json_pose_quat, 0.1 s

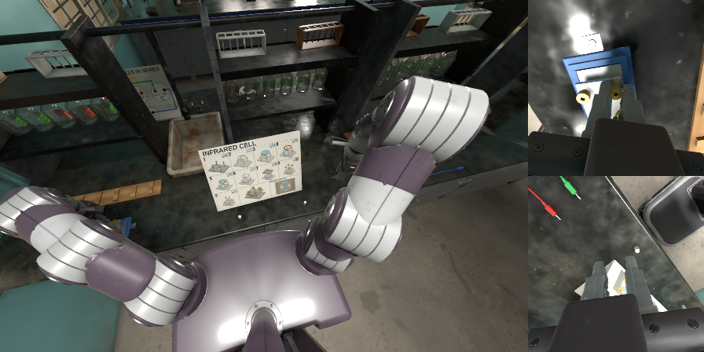R 292 -383 233, 1 -1 -100, -87 49 -1, 24. L 400 585 54, -1 0 -100, 93 -36 -1, 15. Base. Camera 10 -15 786, 52 -13 -84, -24 -97 0
{"right": {"position": [0.292, -0.383, 0.233], "rotation": [0.002, -0.503, 0.864, -0.004], "gripper": 0.024}, "left": {"position": [0.400, 0.585, 0.054], "rotation": [0.000, -0.825, -0.565, 0.004], "gripper": 0.015}, "base": [0.000, 0.000, 0.000]}

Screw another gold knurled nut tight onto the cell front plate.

{"right": {"rotation": [0.003, -0.503, 0.864, -0.003]}, "left": {"position": [0.400, 0.585, 0.055], "rotation": [-0.002, -0.934, -0.356, 0.008], "gripper": 0.000}}
